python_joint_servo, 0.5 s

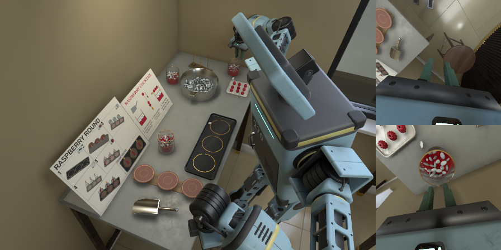R joints 85 134 -106 77 -80 64 -100, -106 -798 974, -12 -10 -99, 66 -75 -1, 24. L joints 123 62 -89 107 105 -105 48, 415 332 1183, 0 -1 -100, -1 100 -1, 27. Torso joints 498. Base. Camera 529 609 1970, -15 -66 -74, -98 20 1
right.servo_j([1.475, 2.342, -1.849, 1.345, -1.390, 1.119, -1.753])
right.gripper.move(0.024)
left.servo_j([2.143, 1.076, -1.560, 1.869, 1.836, -1.824, 0.836])
left.gripper.move(0.027)
torso.move(0.498)
base.move(0.000, 0.000, 0.000)

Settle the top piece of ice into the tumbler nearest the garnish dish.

right.servo_j([1.485, 2.333, -1.869, 1.339, -1.393, 1.105, -1.752])
